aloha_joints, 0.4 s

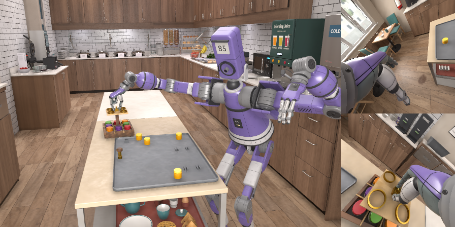R joints 136 104 -86 80 78 -69 10, 377 -690 164, 0 -1 -100, 83 -56 1, 8, tips 16 30 124, 16 61 126, 7 45 62, -10 43 56. L joints 153 93 -74 118 94 -97 26, 389 392 300, 0 0 -100, -100 0 0, 96, tips 15 12 123, 21 -106 124, 4 -106 125, -13 -107 122. Torso joints 325. Base. Camera 1536 770 632, -73 -63 -27, -65 76 -2
[2.662, 1.617, -1.292, 2.065, 1.645, -1.694, 0.453, 1.00, 0.015, 0.012, 0.123, 0.021, -0.106, 0.124, 0.004, -0.106, 0.125, -0.013, -0.107, 0.122, 2.377, 1.807, -1.496, 1.402, 1.354, -1.208, 0.170, 0.09, 0.016, 0.030, 0.124, 0.016, 0.061, 0.126, 0.007, 0.045, 0.062, -0.010, 0.043, 0.056, 0.325, 0.000, 0.000, 0.000]

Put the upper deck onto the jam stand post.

[2.662, 1.617, -1.292, 2.065, 1.645, -1.694, 0.453, 1.00, 0.015, 0.012, 0.123, 0.021, -0.106, 0.124, 0.004, -0.106, 0.125, -0.013, -0.107, 0.122, 2.376, 1.807, -1.498, 1.399, 1.356, -1.204, 0.169, 0.14, 0.016, 0.025, 0.124, 0.016, 0.064, 0.126, 0.007, 0.045, 0.062, -0.010, 0.043, 0.056, 0.325, 0.000, 0.000, 0.000]
